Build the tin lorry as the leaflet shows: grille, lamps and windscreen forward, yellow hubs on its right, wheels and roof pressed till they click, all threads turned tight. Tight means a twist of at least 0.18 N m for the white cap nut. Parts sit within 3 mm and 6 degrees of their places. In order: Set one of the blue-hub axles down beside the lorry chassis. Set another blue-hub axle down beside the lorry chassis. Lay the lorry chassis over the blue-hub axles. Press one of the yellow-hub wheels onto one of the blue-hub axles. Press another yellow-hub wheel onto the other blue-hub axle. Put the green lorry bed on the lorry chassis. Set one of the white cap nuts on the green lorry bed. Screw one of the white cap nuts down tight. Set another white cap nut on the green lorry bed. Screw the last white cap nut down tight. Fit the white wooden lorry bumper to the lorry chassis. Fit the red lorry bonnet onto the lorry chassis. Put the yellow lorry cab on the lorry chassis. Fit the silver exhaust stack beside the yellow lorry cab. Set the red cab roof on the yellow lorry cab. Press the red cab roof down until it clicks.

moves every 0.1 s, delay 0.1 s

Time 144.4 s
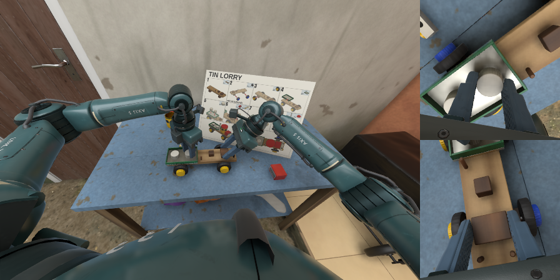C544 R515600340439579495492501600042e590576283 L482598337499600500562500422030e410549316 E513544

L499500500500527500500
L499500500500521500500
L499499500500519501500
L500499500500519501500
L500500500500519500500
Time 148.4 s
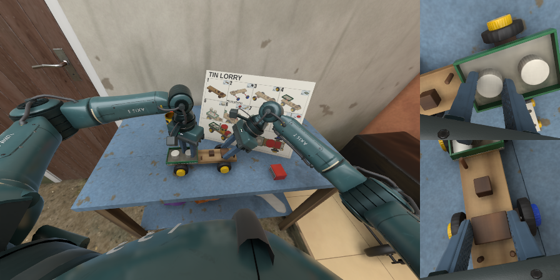C544 R515600340439579495493501600042e590576283 L482599337499600500412499548029e410546317 E513544

hold
hold
L501500500500501500500
hold
hold
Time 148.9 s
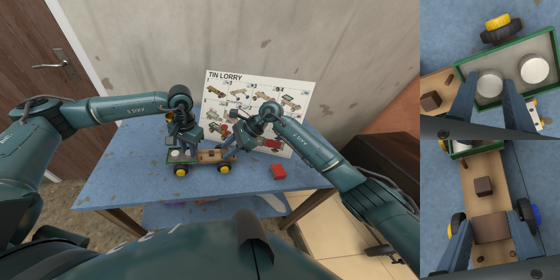C544 R515600340439579495493501600042e590576283 L481599337500600500413499550029e410546317 E513544

R500500500500499500513 L500500500500501500513
hold
hold
R500500500 L500500500
R501498500 L500498500
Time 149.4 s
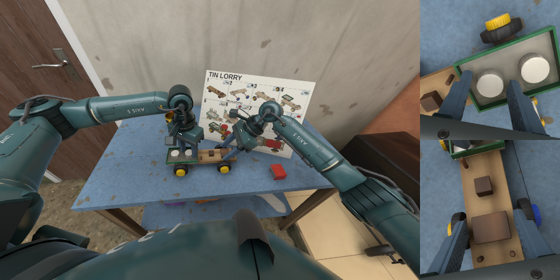C544 R515600340439579495492501600055e590576283 L482599337500600500414500551042e410546317 E513544

R506491500 L500488500
R513482501500501500511 L500477500500499499540
R517474502500503500500 L500472500501493498540
R518470502499507500500 L500471502502485497540
R513467503498518500500 L501473504504474495532
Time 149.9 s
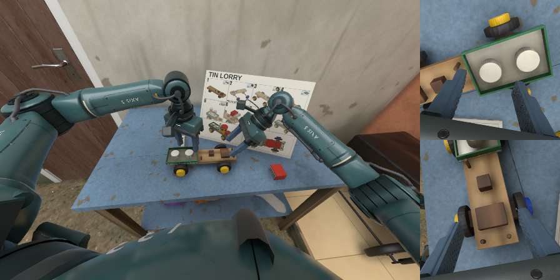C544 R520591340438579497496501600066e593573283 L482589337502600502410501544060e409543317 E513544

R508465503498530500500 L501476505505464492500e491490495
R507462503497538500500 L501477505506459490500e489489494
R508461502496542499500 L500476506506458490500
R512464500496544499500e508486502 L500476507506457490500
R517470496497544500500 L499477507507457490500
